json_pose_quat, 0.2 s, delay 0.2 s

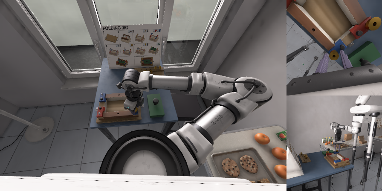R 527 52 92, 0 0 -100, 92 -38 0, 37. Base. Head 1 55. Camera 242 2 621, 58 1 -82, 2 -100 0
{"arm": {"position": [0.527, 0.052, 0.092], "rotation": [0.000, 0.831, 0.556, 0.003], "gripper": 0.037}, "base": [0.000, 0.000, 0.000], "head": [0.022, 0.958]}

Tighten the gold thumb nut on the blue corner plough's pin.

{"arm": {"rotation": [-0.001, 0.929, 0.370, 0.000], "gripper": 0.014}}
